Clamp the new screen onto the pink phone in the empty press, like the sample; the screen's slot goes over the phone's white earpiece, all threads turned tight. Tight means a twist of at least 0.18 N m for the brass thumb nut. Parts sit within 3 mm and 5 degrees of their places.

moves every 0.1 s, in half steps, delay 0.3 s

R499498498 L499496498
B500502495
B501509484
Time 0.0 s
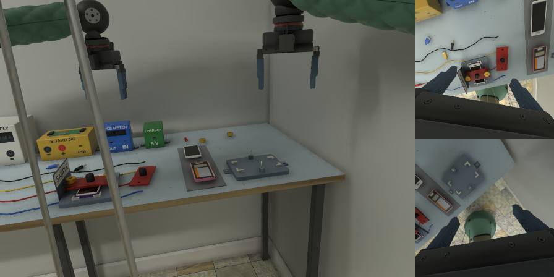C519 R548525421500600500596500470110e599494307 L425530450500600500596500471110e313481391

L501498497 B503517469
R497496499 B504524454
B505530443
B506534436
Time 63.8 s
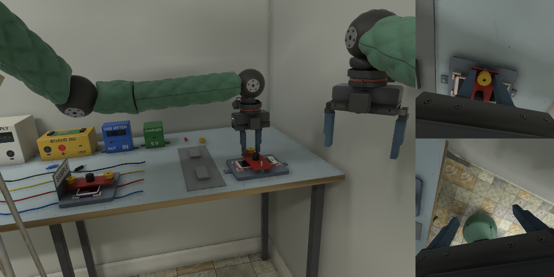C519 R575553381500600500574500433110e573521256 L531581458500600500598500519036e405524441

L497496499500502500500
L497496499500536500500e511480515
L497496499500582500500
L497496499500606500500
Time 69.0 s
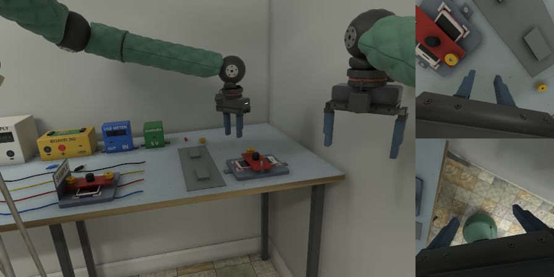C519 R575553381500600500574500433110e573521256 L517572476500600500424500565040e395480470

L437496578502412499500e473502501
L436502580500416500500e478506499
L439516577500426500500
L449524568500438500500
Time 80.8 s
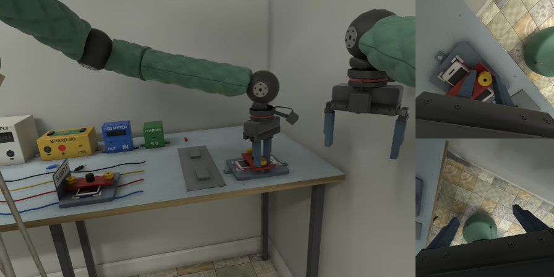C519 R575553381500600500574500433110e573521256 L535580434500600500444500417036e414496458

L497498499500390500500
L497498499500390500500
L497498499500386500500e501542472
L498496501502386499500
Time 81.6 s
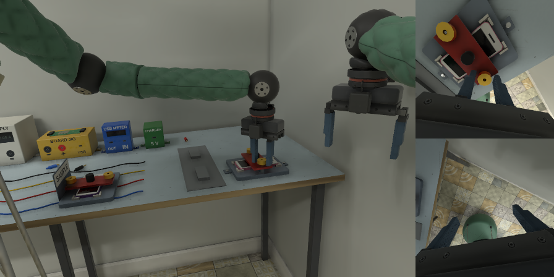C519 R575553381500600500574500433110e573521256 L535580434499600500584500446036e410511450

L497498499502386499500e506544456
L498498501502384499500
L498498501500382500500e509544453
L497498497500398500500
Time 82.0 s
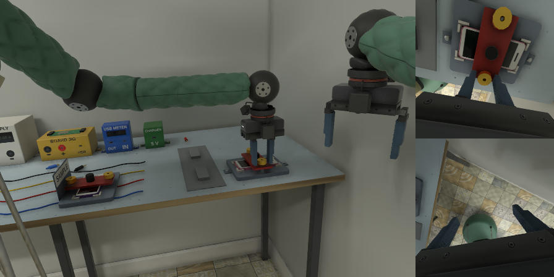C519 R575553381500600500574500433110e573521256 L535581433500600500591501541036e409524440

L498496501502442499500
hold
hold
L497498499500500500465
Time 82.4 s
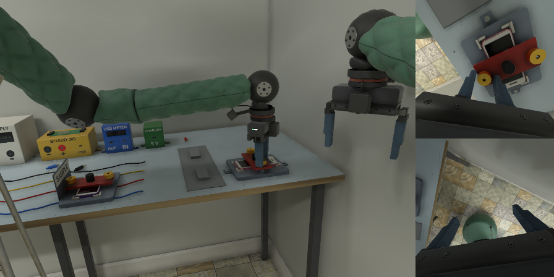C519 R575553381500600500574500433110e573521257 L535580433500600499535501594036e409533431

hold
hold
hold
L496498501500502500500
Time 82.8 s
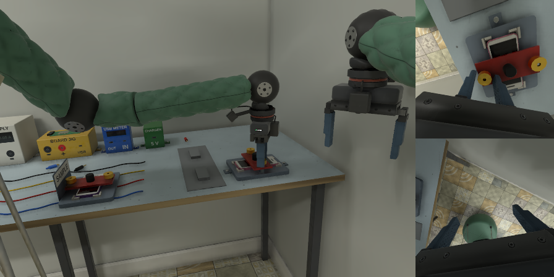C519 R575553381500600500574500433110e573521257 L535581434500600500532500595026e409533431

L498498501500536500500
L498498501500582500500e508462537
L498498501500610500500
L498498501500618500500e511448547
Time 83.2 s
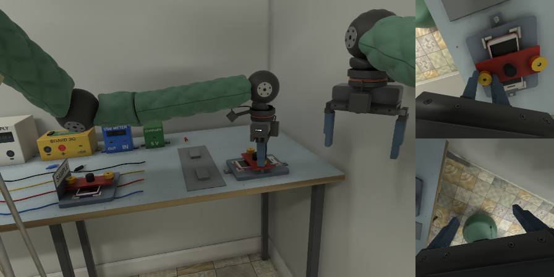C519 R575553380500600500574500433110e573521257 L535581434500600500542500591026e409532432

L498496501500616500500
L498498501500616500500
L498498501500618500500e516450537
L498498501500616500500
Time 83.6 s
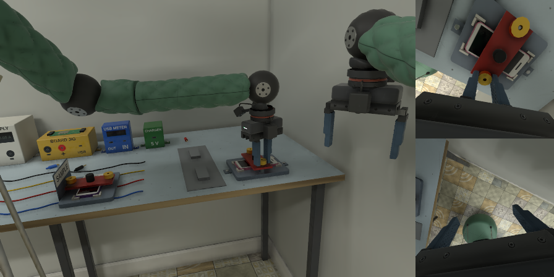C519 R575553381500600500574500433110e573521257 L535581434500600500592500538026e409524440

L498498501500618500500
L498498501500618500500e520454527
L498498501500616500500
L498498501500612500500
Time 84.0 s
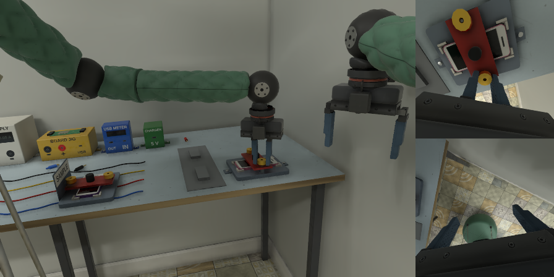C519 R575553381500600500574500433110e573521257 L535581434500600500582500443026e410511450

L500496500499612498500e521462518
L500498500499612498500
L500498500500612500500
L500496500500610500500e523464513
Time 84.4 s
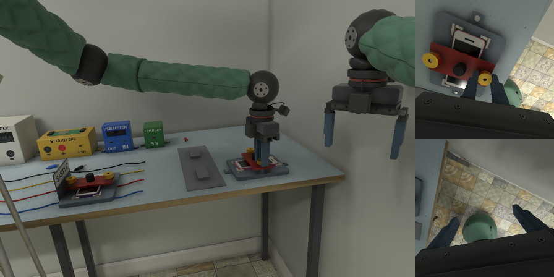C519 R575553381500600500574500433110e573521256 L535581434500600500521500402026e412504454

L500496500499610498500
L500496500499612498500
L499496498499612498500e522468509
L499496498499610498500
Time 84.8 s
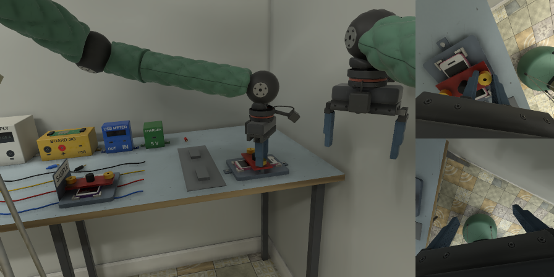C519 R575553381500600500575500433110e573521256 L535581434499600500441500419026e415496459

L499496498500610500500
L497496499500610500500
L497496499499612498500e523472505
L497496499499612498500
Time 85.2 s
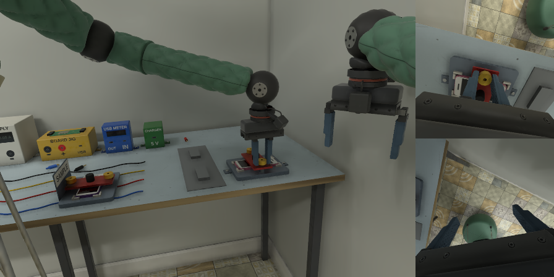C519 R575553381500600500574500433110e573521256 L535581434500600500400500491026e417488462

L497496499500610500500
L497496499500610500500e523476501
L497496499499604498500
L497496499500568500500
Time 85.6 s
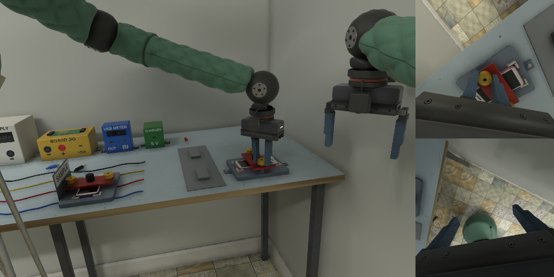C519 R575553380500600500574500433110e574522256 L535581434500600500435500576026e421480464

hold
hold
L497496499500500500500
L497496499500500500510
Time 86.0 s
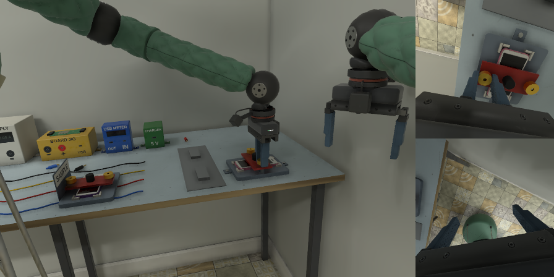C519 R575553381500600500574500433110e573521256 L535581434500600500481500598026e422476465

hold
hold
hold
L498498501500494500500
L498498501500458500500
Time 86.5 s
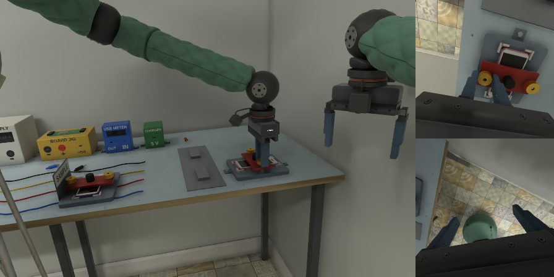C519 R575553381500600500574500433110e573521256 L535581434500600500481500598036e423476465

L496498501500416500500e499528490
L496498499500394500500
L497496499499390498500e499528490
L497498499500388500500
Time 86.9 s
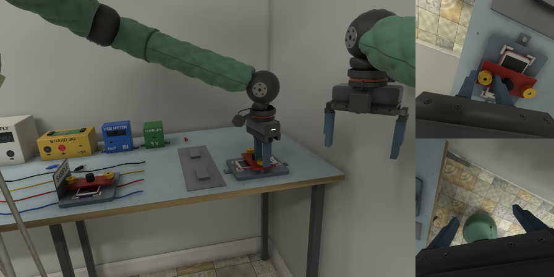C519 R575553381500600500574500433110e573521256 L535581434499600500450500587036e421479464

L498498501500390500500
L497498499502390499500
L496498499500388500500
L498498501500390500500e501532485
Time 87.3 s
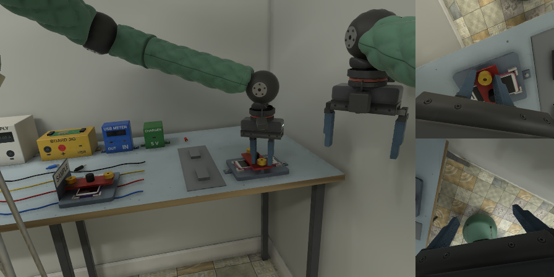C519 R575553381500600500574500433110e573521256 L536581434500600500402500521036e419485463

L496498501500390500500
L497496499500390500500
L496498499500390500500
L497498499500390500500e501538478
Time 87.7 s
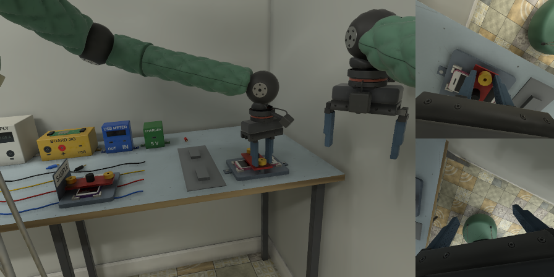C519 R575553381500600500574500433110e573521256 L535581434500600500420500440036e416492460

L497498499500390500500
L498498501502390499500
L497500499500388500500e501540477
L497496499500390500500
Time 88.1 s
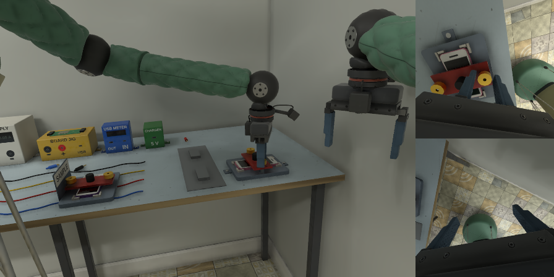C519 R575553381500600500574500433110e573521256 L535581434500600500490500400036e413500457

L497496499500388500500
L497498499500386500500e503542470
L497498499500384500500
L498496501502386499500
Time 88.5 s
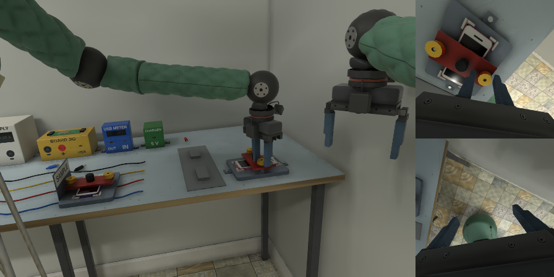C519 R575553381500600500574500433110e573521256 L535581434500600500569500428036e411509452

L497500499500386500500e504544463
L497498499500384500500
L497498499502384499500
L497498499502384499500e508546455
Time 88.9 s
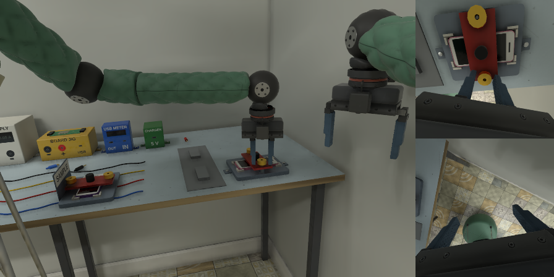C519 R575553380500600500574500433110e573521256 L535581434500600500600500497036e409516447

L498498501500384500500
L498496501500394500500
L496498499500436500500e512524473
L497496499502480499500
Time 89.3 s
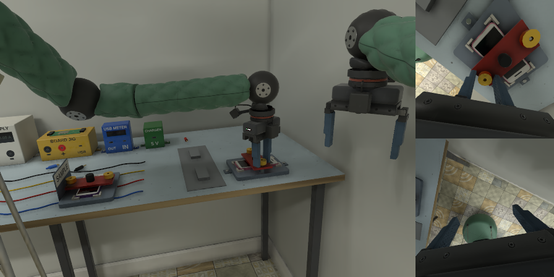C519 R575553380500600500574500433110e573521256 L535581434500600499558500582036e409529435

L498498501
hold
hold
L497496499500500500465
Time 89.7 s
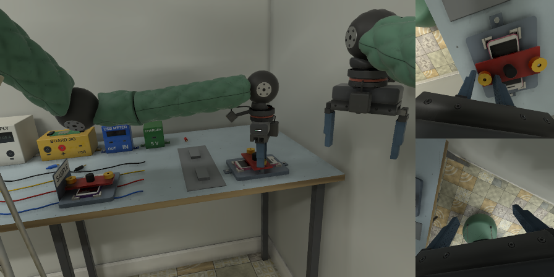C519 R575553381500600500574500433110e573521257 L535581434500600500532500595036e408532432

hold
hold
hold
hold
L497498499500532500500
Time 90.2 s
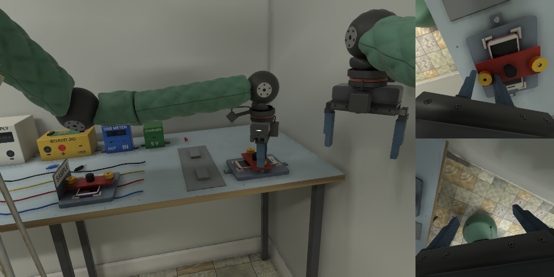C519 R575553381500600500574500433110e573521257 L535581434500600500532500595026e409532432

L497498499500578500500
L498498501500606500500e511452545
L498498501500618500500
L498498501500616500500
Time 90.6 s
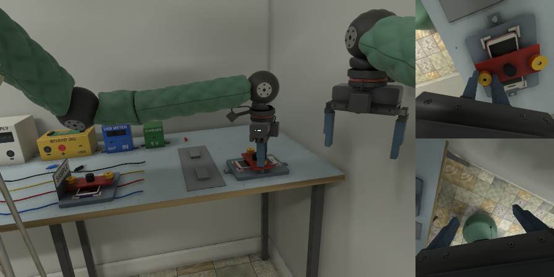C519 R575553381500600500574500433110e573521257 L535581434500600500548500588026e409529435

L498498501500618500500e515450539
L498498501500616500500
L498498501500614500500
L498498501500616500500e518454528
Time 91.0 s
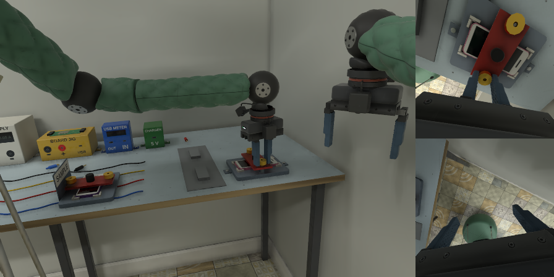C519 R575553381500600500574500433110e573521257 L535581434500600500598500518026e409518445

L498498501500614500500
L498498501500616500500
L498498501500612500500e520462521
L498498501500612500500
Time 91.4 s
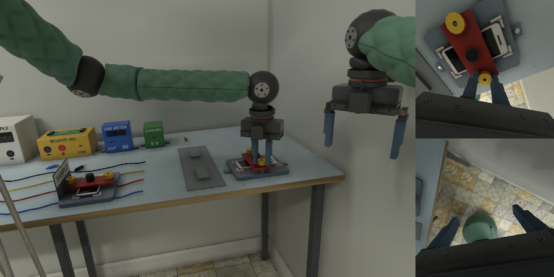C519 R575553381500600500574500433110e573521256 L535581434500600500583500445026e411511450

L498498501500610500500
L500498500500608500500e522464514
L500498500499610498500
L500498500499612498500
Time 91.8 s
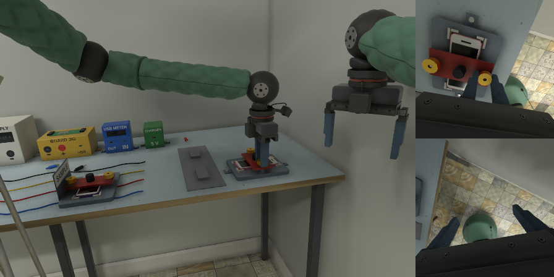C519 R575553381500600500574500433110e573521256 L535581434500600500501500400026e413500457

L497498499500614500500e522468509
L497498499500612500500
L497498499500610500500
L497498499500612500500e523470505
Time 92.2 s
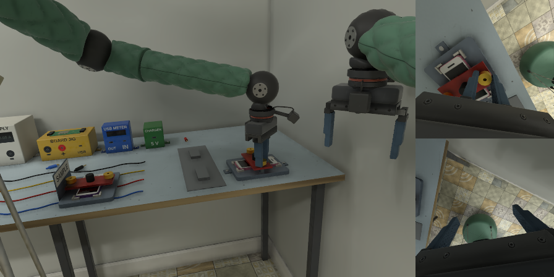C519 R575553381500600500574500433110e574521256 L535581434500600500426500432026e416491460

L497498499500612500500
L497498499500610500500
L497498499500610500500
L497498499500612500500e524474503
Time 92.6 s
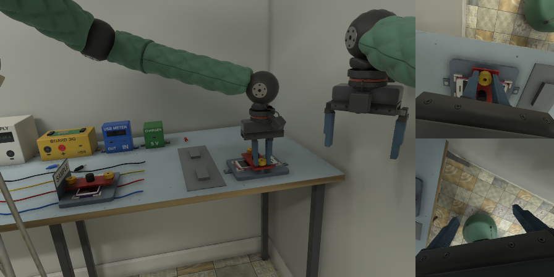C519 R575553381500600500574500433110e573521256 L535581434500600500401500510026e419484463

L497498499500612500500
L497498499500606500500
L497498499500574500500
L497498499500528500500
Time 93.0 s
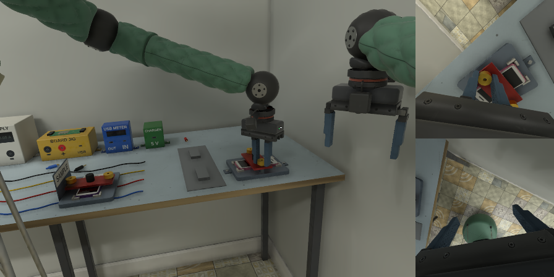C519 R575553381500600500574500433110e573521256 L535581434500600500434500575026e421479464

hold
L497496499500500500500
L497496499500500500510
hold
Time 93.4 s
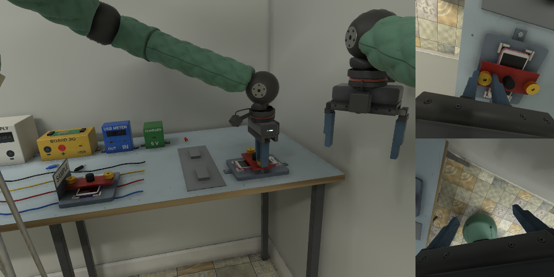C519 R575553381500600500574500433110e573521256 L535581434500600500481500598026e422476465

hold
L498496501
L498498501500496500500
L498498501500462500500e506512494
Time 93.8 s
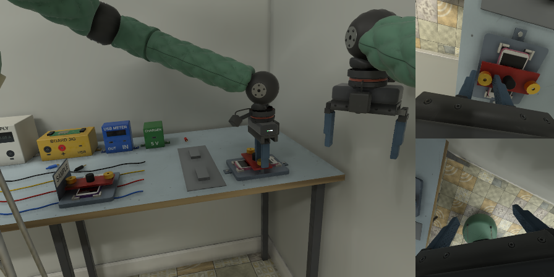C519 R575553381500600500574500433110e573521256 L535581433500600500481500598036e422476465

L498496501500418500500
L497496499500396500500
L496498499500392500500e496532489
L497498499500392500500
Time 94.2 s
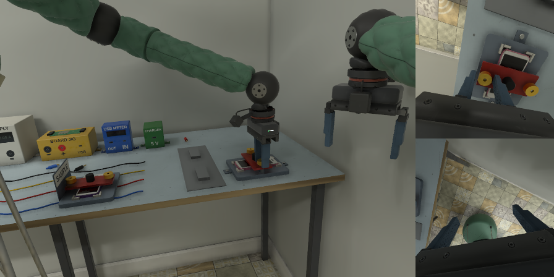C519 R575553380500600500574500433110e573521256 L535581434500600500461500592036e422478464

L497498499500390500500
L498498501502388499500e497534486
L496498501502392499500
L498498501500392500500
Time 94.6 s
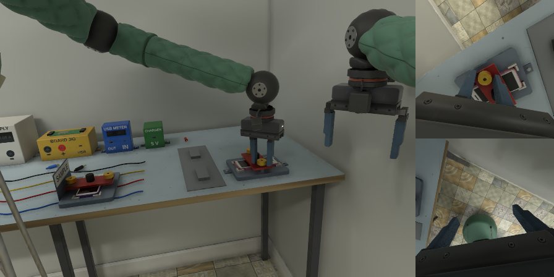C519 R575553381500600500574500433110e573521256 L535581433500600500406500535036e419485463

L496500499500390500500e499536484
L498496501500390500500
L497496499500390500500
L497498499502388499500e497538480
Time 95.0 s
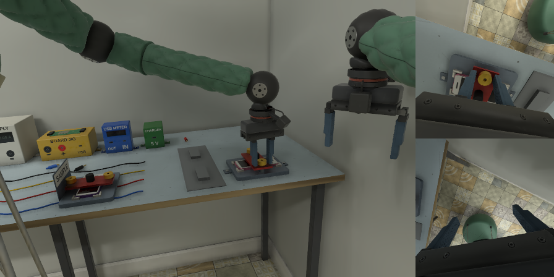C519 R575553381500600500574500433110e573521256 L535581434500600500407500464036e417490461

L497498499500386500500
L497498499500384500500
L497498499500386500500e501540477
L498498501502386499500
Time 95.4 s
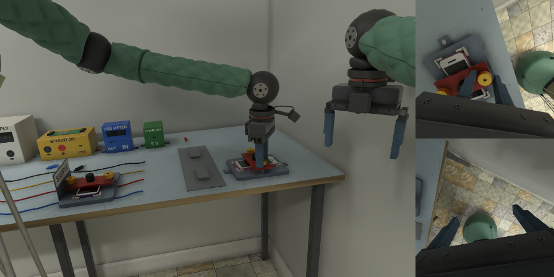C519 R575553381500600500574500433110e573521256 L535581434500600500466500406036e414497458

L498496501502384499500
L497498499500386500500e501542470
L497498499500388500500
L497498499500388500500
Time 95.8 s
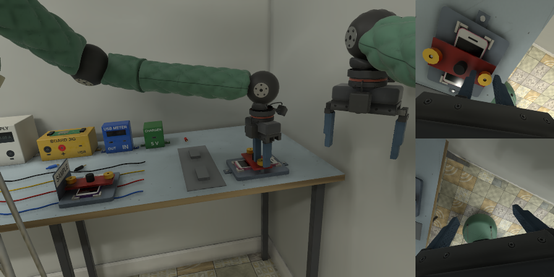C519 R575553381500600500574500433110e573522256 L535581434500600500560500420036e411508452

L497498499502386499500e503544465
L498498501502388499500
L497496499500384500500e506544460
L497498499500404500500
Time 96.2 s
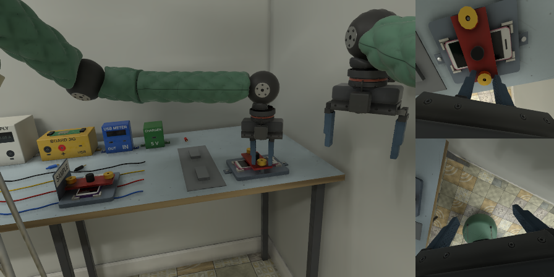C519 R575553380500600500574500433110e573521256 L535581434499600499600501494036e409517446

L498498501502446499500
hold
hold
hold
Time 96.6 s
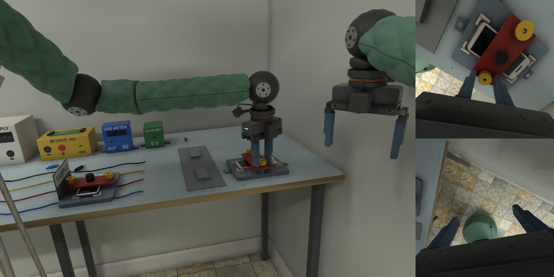C519 R575553380500600500574500433110e573521256 L535581434499600499577501564036e409525439

L497496499500500500465
hold
hold
hold
hold
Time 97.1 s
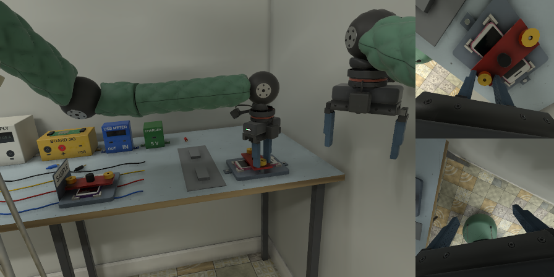C519 R575553381500600500574500433110e573522257 L535581434499600500575500566035e409525439

hold
L498498501499520498500
L498498501499564498500e511470521
L498498501500598500500
L498498501500614500500
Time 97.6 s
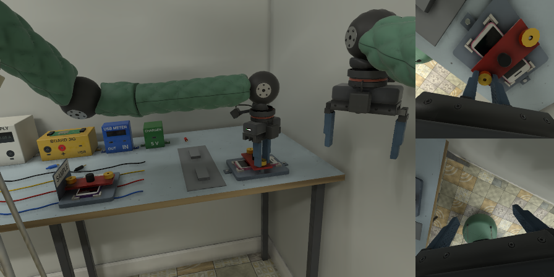C519 R575553381500600500574500433110e573521257 L535581434500600500577500564026e409525440

L498498501500616500500e516454535
L498498501500614500500
L498498501500614500500
L498498501500616500500e520454527
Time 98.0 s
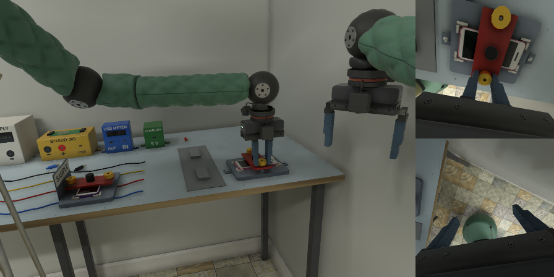C519 R575553381500600500575500433110e573521257 L535581434500600500600500497026e410515447

L498498501500618500500
L498498501500616500500
L498498501500616500500e521460518
L498498501500614500500
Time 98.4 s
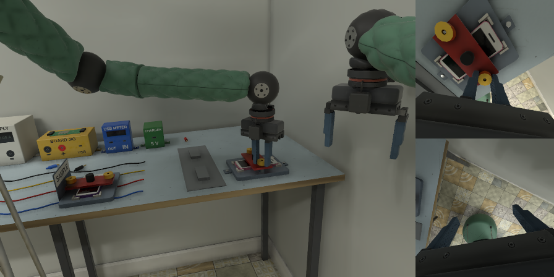C519 R575553381500600500574500433110e573521256 L535581434500600500562500422026e412505454

L498498501499616498500
L498498501499616498500e522464514
L498498501500616500500
L497498499500612500500
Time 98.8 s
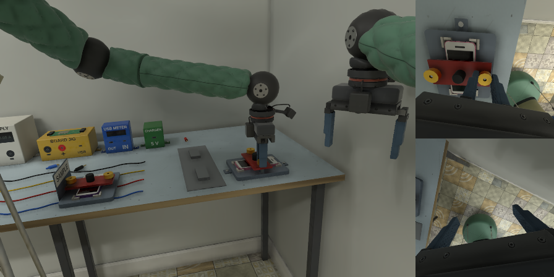C519 R575553381500600500574500433110e573521256 L535581434500600500480500402026e414497458

L497498499500610500500
L497498499500610500500e523470507
L497496499500608500500
L497496499500608500500
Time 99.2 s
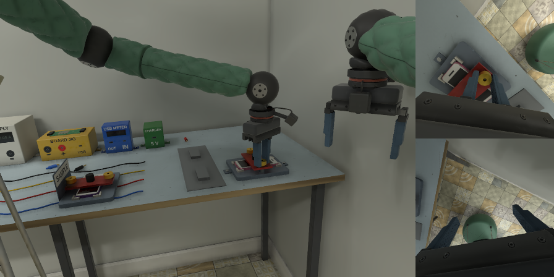C519 R575553381500600500574500433110e573521256 L535581434500600500412500452026e417490461

L497496499500610500500e522474503
L497498499500608500500
L497498499500610500500
L497496499500608500500e522478501
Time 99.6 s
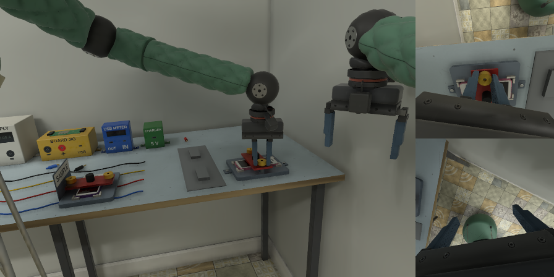C519 R575553381500600500574500433110e573521256 L535581434500600500405500532026e420483463

L497496499500606500500
L497496499500572500500
L497496499500528500500
hold
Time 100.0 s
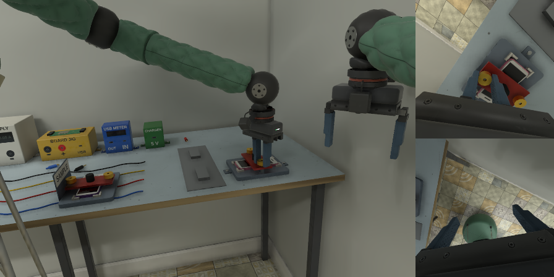C519 R575553380500600500574500433110e573521256 L535581434500600500450500587026e422478464

hold
L497496499500500500510
hold
hold
